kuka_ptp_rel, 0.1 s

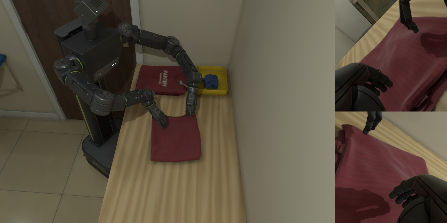R joints 91 12 -120 103 47 -64 104, 483 28 69, -7 -1 -100, 99 10 -7, 70, tips 12 -2 104, 18 81 105, 3 81 105, -11 81 102, -23 81 90. L joints 55 48 -66 81 94 -52 -43, 568 205 74, 2 -4 -100, -46 88 -5, 71, tips 13 2 104, 18 -81 105, 4 -81 105, -11 -82 102, -23 -79 90. Torso joints 746. Base. Camera 1097 -700 1265, -39 52 -76, 79 61 1

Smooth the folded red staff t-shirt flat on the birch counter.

R: PTP_REL {A1 -0.28, A2 0.73, A3 -0.01, A4 -2.70, A5 0.18, A6 2.17, A7 -2.59}
R: GRIP(69.7)
L: PTP_REL {A1 -1.20, A2 0.41, A3 0.22, A4 1.73, A5 -0.87, A6 2.52, A7 1.57}
